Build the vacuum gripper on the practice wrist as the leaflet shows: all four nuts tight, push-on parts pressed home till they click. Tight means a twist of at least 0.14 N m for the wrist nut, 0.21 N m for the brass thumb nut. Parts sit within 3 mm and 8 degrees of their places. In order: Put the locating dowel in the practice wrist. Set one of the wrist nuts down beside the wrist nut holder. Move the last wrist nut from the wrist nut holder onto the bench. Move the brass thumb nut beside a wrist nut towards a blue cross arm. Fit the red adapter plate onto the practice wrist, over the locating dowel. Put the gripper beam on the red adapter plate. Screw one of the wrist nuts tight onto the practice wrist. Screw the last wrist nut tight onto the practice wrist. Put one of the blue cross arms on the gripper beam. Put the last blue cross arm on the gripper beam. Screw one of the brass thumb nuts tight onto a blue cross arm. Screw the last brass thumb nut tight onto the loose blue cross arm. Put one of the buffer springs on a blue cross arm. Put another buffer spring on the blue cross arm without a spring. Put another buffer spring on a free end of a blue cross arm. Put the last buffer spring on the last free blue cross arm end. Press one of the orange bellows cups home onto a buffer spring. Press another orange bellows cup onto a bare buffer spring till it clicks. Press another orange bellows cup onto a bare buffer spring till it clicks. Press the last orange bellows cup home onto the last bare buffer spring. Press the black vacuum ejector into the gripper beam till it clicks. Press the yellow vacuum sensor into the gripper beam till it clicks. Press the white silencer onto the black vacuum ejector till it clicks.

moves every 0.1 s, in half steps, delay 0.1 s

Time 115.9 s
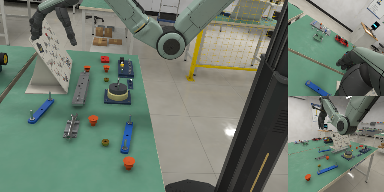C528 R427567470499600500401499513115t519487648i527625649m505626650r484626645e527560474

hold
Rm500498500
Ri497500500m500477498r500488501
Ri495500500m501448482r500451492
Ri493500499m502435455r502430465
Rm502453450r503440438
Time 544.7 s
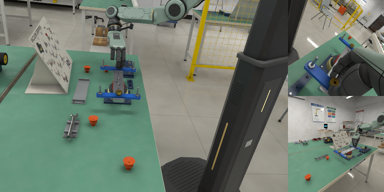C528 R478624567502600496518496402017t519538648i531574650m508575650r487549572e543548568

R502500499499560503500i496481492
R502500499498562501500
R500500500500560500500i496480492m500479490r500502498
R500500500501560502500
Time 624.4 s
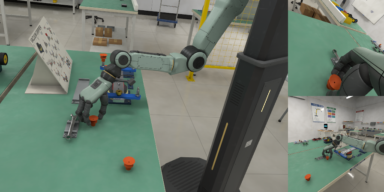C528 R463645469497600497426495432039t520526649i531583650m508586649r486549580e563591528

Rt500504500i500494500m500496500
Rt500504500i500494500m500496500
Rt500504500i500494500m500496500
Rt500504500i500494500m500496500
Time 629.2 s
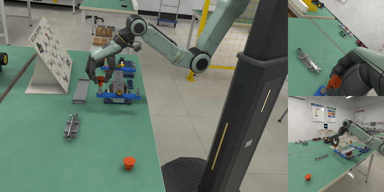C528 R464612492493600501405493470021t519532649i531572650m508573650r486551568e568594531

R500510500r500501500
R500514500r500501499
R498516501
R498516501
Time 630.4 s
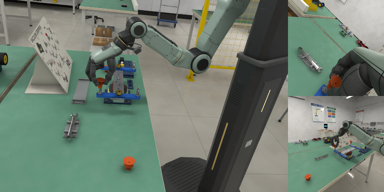C528 R465614492493600501405494470020t519533649i532571650m506573649r486552568e569594532

R497488502
hold
hold
Rt503529490i497487495m501487494
Rt501509498i499496499m500496499
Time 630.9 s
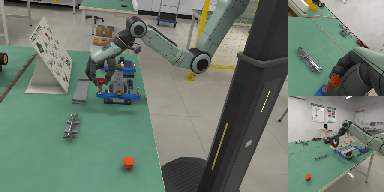C528 R464614492493600501405494470021t519532649i531571650m507573649r486552568e569594532

Rt500499500i500501500m499500500
Rm499501500
R499490503i500501500
Rt500501500m500501500
Rt500499499i500502499m500503499
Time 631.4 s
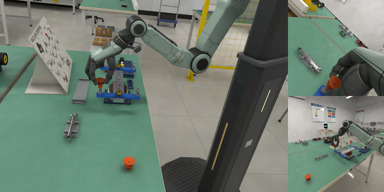C528 R464613493493600501405493470026t520529649i532574651m506575650r486552568e569594532

Rt500496499i499508499m501508500r500498504
Rt500494499i500514499m502513500r500497507
Rt500491499i499516499m502513500r500497508
Rt500491500i499512500m501511500r500499507
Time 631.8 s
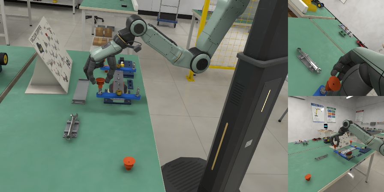C528 R464612493492600501405493470042t519524648i532585650m507585650r486549573e569594532

Rt500496500i499505500r500500505
Rt500500501i500501501
hold
R500496500r500500501
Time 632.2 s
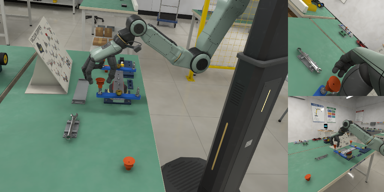C528 R464612493493600501405493470055t519519648i531593650m508593650r486549579e569594532

R500482500
R500470500
R500470500
R500474500
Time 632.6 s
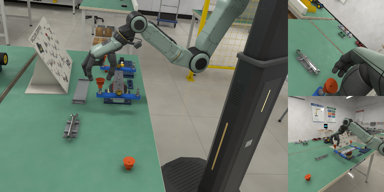C528 R464607493492600501405493470054t519520649i531593650m508593650r486549580e567593531

R500484500
hold
hold
R500500523500504500500
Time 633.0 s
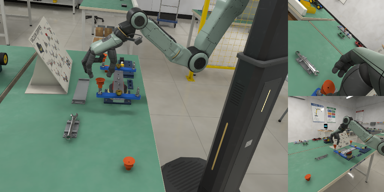C528 R464605493493600501405493470054t519520649i531593650m508593650r486549580e566593531

R499498552500508500500
R499496575498510501500
R498496590499512498500
R498496597499516498500
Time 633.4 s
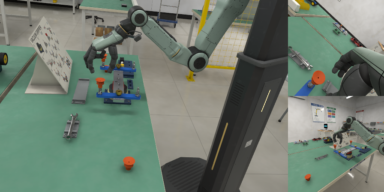C528 R464605505492600501403493476054t519520649i531593650m508593650r486549580e567594534

R497494600500516500500
R497496600500514500500
R497496600502516499500
R496496603502516499500
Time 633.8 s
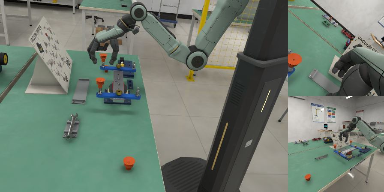C528 R463604528493600501401493488054t519520649i531593650m508593650r486549580e568595540

R496494603500516500500
R497496600500516500500
R497496600502514499500
R497496600502514499500
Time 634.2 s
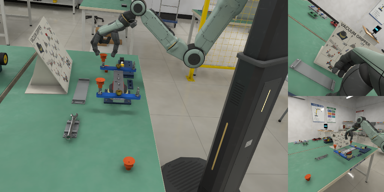C528 R462603550493600501400493500054t519520649i531593650m508593650r486549580e567594547

R497498600500516500500
R498504602500516500500
R497508600502516499500
R496514598502516499500
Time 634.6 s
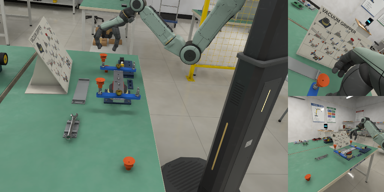C528 R461603576494600501401494513054t519520649i531593650m508593650r486549580e564593555

R497524595500516500500
R499538592500516500500
R498550585501516502500
R497566572501516502500
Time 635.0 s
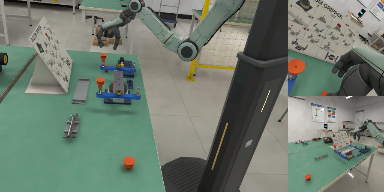C528 R460612596495600501403495525054t519520649i531592650m508593650r486549580e564592561

R499578557500516500500
R499584538502514499500
R499580522503512501500
R499564510501510502500
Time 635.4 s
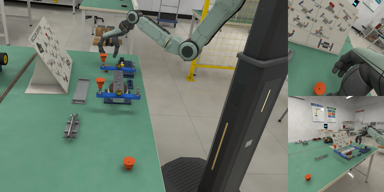C528 R459629606496600501406496535054t519520649i531592650m508593650r486549580e566592562

R500544504501508502500
R501524502
hold
hold
